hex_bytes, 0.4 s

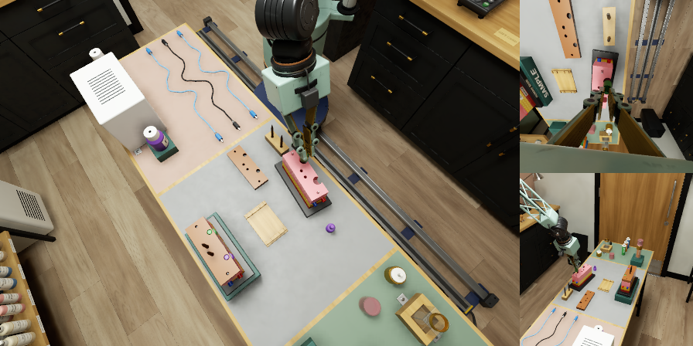R 86 646 328, 17 93 -32, 88 0 47, 10. Base. Camera 815, -5 93 38, 100 6 0

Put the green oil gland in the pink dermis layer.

8427F788D800800800FFF800800800
